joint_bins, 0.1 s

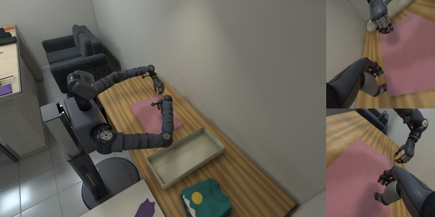R joints 76 24 -74 84 89 -64 -22, 563 11 888, 0 0 -100, 22 98 0, 29, tips 15 25 124, 21 69 126, 4 69 125, -12 70 122, -27 71 109. L joints 82 31 -78 42 115 -78 -73, 673 236 876, 0 0 -100, -18 98 0, 29, tips 15 -24 124, 21 -68 125, 4 -69 125, -12 -69 122, -28 -71 109. Torso joints 611. Base. Camera 27 -858 1896, 39 61 -69, 84 -54 0

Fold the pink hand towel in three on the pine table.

130 125 125 135 124 130 139 80 128 128 128 128 128 128 128 128 128 128 128 128 128 128 128 128 129 128 130 128 128 129 79 128 128 128 128 128 128 128 128 128 128 128 128 128 128 128 128 128 128 128
